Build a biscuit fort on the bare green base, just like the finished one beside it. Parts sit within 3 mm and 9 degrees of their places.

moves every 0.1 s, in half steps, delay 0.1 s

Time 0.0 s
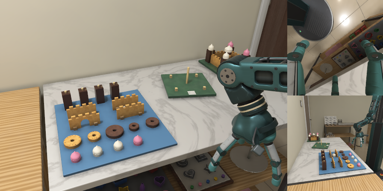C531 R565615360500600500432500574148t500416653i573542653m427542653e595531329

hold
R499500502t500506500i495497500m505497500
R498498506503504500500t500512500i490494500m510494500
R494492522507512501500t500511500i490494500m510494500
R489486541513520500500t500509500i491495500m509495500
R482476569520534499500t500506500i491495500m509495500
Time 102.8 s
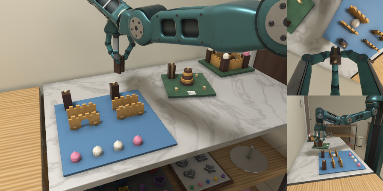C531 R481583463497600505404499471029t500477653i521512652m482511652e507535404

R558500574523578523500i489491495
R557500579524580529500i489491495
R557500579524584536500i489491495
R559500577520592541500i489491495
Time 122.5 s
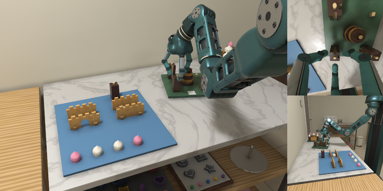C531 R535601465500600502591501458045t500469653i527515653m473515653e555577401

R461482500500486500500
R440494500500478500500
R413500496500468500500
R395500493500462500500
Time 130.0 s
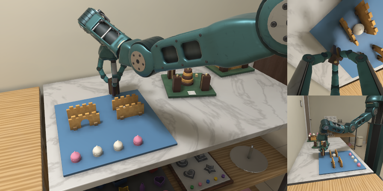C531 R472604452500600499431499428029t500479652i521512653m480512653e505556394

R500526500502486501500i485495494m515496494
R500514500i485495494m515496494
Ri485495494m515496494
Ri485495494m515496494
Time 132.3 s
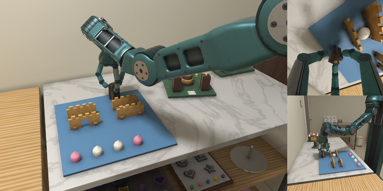C531 R472608452499600500438499422045t500470652i527515652m473516652e507562392

R500464500500498500500
R500456500500494500500
R500460500500488500500
R499472502500478500500
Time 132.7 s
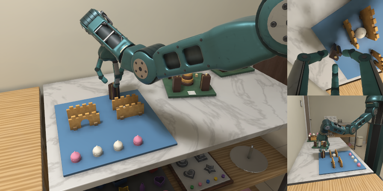C531 R472603452499600500439499421045t500470652i527515652m473516652e507560392

R500488500500466500500
R502498501500452500500
R502500501500440500500
R502500501500432500500
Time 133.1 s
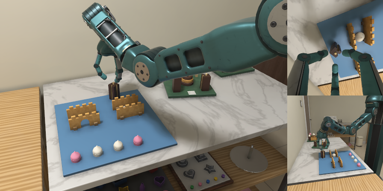C531 R472599452499600499459499409045t500470652i527515652m473516652e508563391

R500500500500428500500
R500500500500430500500
R502500501502438501500
R502500501502450501500
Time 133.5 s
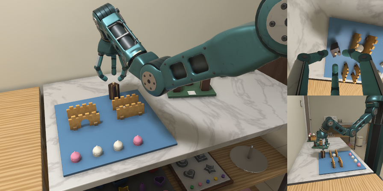C531 R472599452500600499512499401045t500470652i527515652m473516652e514570390

R502500501500462500500
R500500500500476500500
R500500500500488500500
hold
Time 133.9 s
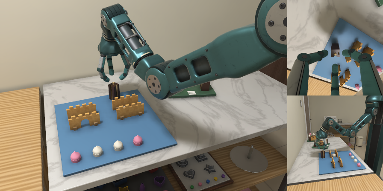C531 R472599452500600500534500406045t500470652i527515652m473516652e516571390

R500500500500498500500
hold
hold
hold
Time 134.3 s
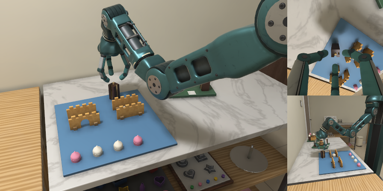C531 R472599452500600500537500407045t500470652i527515652m473516652e516571390

hold
R501504498
R501510496500502500500
R499520497
R499528497
R501532498
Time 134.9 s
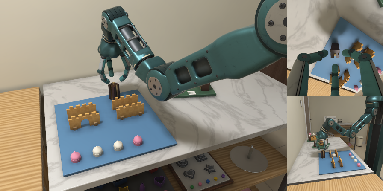C531 R472601452500600500536500407045t500470652i527515652m473516652e517572390

R500530500
R500524500
R500518500
R500512500
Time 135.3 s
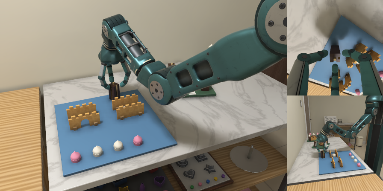C531 R472607452500600500536500407045t500470652i527515652m473516652e518575388

R500508500
hold
R500502500
hold
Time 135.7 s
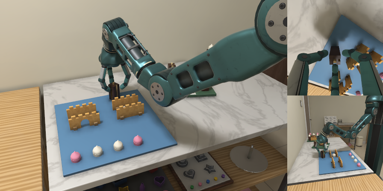C531 R472609452500600500536500407045t500470652i527515652m473516652e518575388

hold
Rt500504500i496497500m504498500
hold
Rt500504500i496497500m504498500
Rt500504500i496497500m504498500
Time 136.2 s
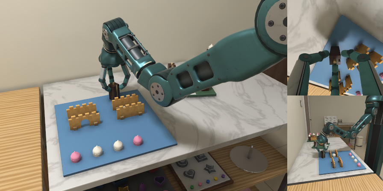C531 R472609452500600500536500407038t500473652i523514653m476514652e518575388

Rt500504500i496497500m504498500
Rt500499500i499500500m504498500
Rt500499500m504498500
Rm504497500
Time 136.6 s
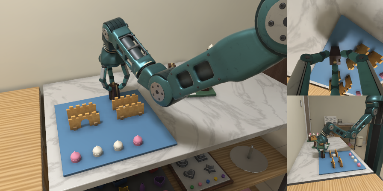C531 R472609452500600500536500407033t500473653i522513653m480511653e518575388

Rt500502499i497498499m502499499
Rt500506498i492496497m505497497
Rt500507497i490494496m507496496
hold
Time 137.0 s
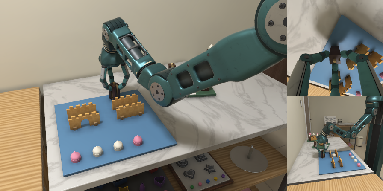C531 R472609452500600500536500407029t500475652i521512653m483510652e518575388

R500498500t500506498
R500494500
R502480501m505497498
R505460506500502500500
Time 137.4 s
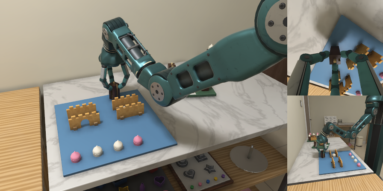C531 R472607452500600500536500407029t500475652i521512652m483510651e518575388

R516442516500506500500
R530426530500510500500
R547422547500516500500
R566426563500522500500t500507498i490494496m507496497
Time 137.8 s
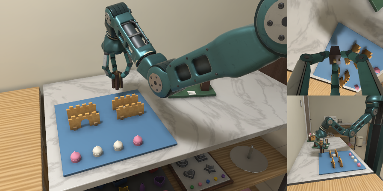C531 R478594457500600500530500404029t500475652i521512652m483510652e518569394

R582446571500526500500t500508497i489494495m508495496
R594468575500526500500t500509497i488493495
R600484574500528500500m508495496
R605494570500528500500
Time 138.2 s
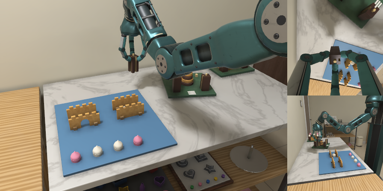C531 R496586472500600500511500401028t500475652i520512652m483510651e525562404

R607498567501528498500
R612500563501530498500
R615498558501530498500
R620500551500528500500
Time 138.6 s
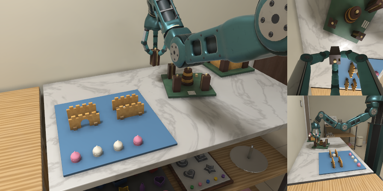C531 R519586485500600500490500400028t500475652i520512652m483510651e535557411

R621502547500528500500
R622506541500528500500
R620516537501528498500
R618534530501526498500
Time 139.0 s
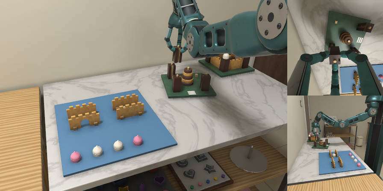C531 R544588494500600499471499404028t500475652i520512652m483510651e548553416

R600546521501522498500
R579550513503518499500
R552542509503512499500
R528526505
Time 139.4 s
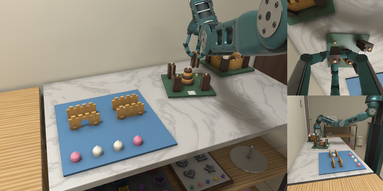C531 R561597497500600500458500409028t500475652i520512652m483510651e556553417

R510510502500502500500
hold
hold
Ri488493494m507495497
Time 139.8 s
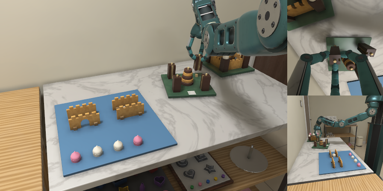C531 R563598498500600500458500409028t500475652i520512652m483510651e557553417

hold
hold
R500500500
hold
R498504499499500497500
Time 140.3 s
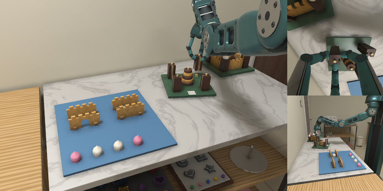C531 R562599498500600500458500409028t500475652i520512652m483510652e557553417

R498510499501502496500
R497520498501502496500
R497526498
R498524499
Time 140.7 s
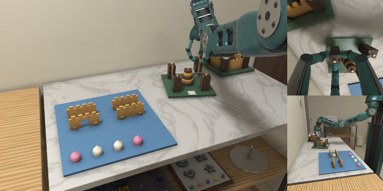C531 R562602498502600500457501410028t500475652i520512652m483510652e556554416

R500520500501500498500
R500516500
R498514499
R500512500
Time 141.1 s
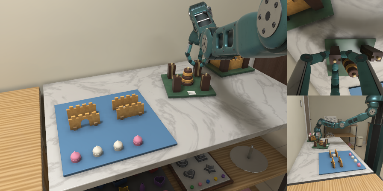C531 R562606498503600500457502410028t500475652i520512652m483510652e556555416

R500512500
R502510501
R500506500m506495497
R500502500
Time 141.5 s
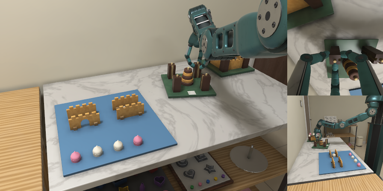C531 R562608498503600500457502410028t500475652i520512652m483510651e556556416

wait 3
Rt500507497i491495496m505496498
Rt500502499i497498499m502499499
Rt500499500i501500500m499500500
Rt500499500m499501500
Rt500498500i501501500m498501500
Rt500498500i502501500m498501500
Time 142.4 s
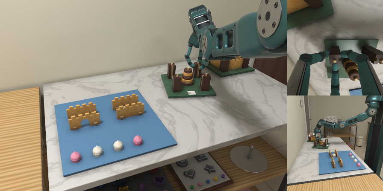C531 R562608498503600500457502410032t500473652i522513653m482511652e556556416

Rt500495500i505503500m494504500
Rm493504501
Rt500498500
Rm496502501
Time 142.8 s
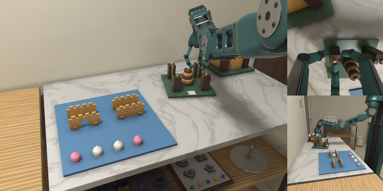C531 R562608498503600500457502410043t500469652i526515653m475514652e556556416

Rm498501500
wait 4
R500494500
R500484500
R500466500
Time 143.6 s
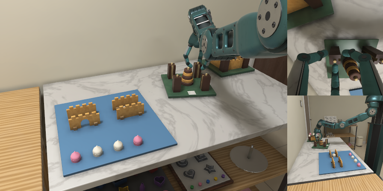C531 R562607498503600500457502410045t500469652i527515653m474515652e556556416

R498454499
R488458499500498500500
R473470496499496502500
R444486490499492502500
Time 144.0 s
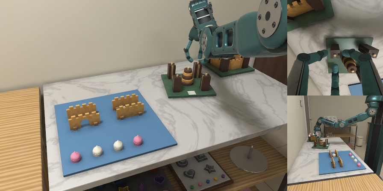C531 R561599497503600501457502410045t500469652i527516653m474515652e554554416

R415494485500488500500
R388502476500482500500
R372500470500480500500
R366500461499478502500
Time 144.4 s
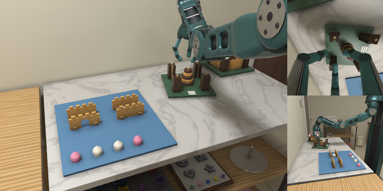C531 R542598494502600501466502406045t500469652i527516653m474515652e544558413

R365498455499478502500
R370500449499478502500
R372500443499478502500
R375500438499478502500
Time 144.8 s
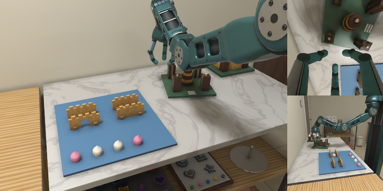C531 R515598485502600501481501402045t500469652i527516653m474515652e531562407

R379500433499478502500
R385500428499478502500
R388500423499478502500
R394500417499478502500
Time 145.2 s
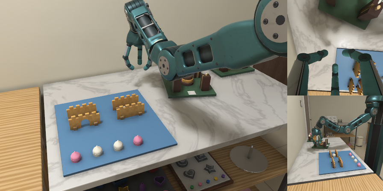C531 R491598470501600501497501400045t500469652i527516653m474515652e520566399

R397498414499478502500
R403500408499478502500
R405498405499478502500
R413500401498478499500
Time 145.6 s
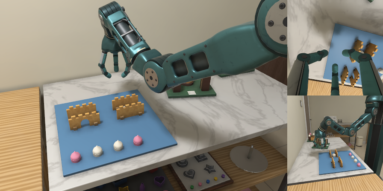C531 R470598452500600501513501401045t500469652i527516653m474515652e511569389

R419500400498478499500
R429502399499478502500
R437508405499480502500
R451522420499484502500
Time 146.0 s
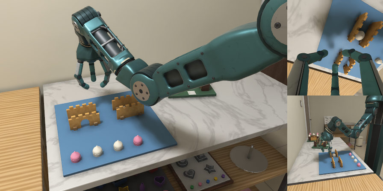C531 R454598432500600501528501404045t500469652i527516653m474515652e505572378

R463532441497488501500
R481532465
R490520483500496500500
R497510493
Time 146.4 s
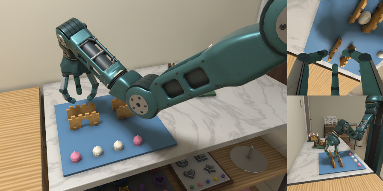C531 R447604421500600500535500406045t500469652i527516653m474515652e504574373

hold
hold
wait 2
R501502503t500505500i495497500m504498500
R501508503
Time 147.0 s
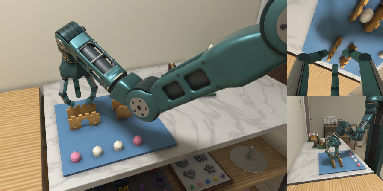C531 R447605420500600500536500407045t500469652i527516653m474515652e504575372

R502518501t500505500i495497500m504498500
R502528501t500505500i496497500m504498500
R502530501t500501500i498499499m501499500
R500530500t500504499i493496498m506497498
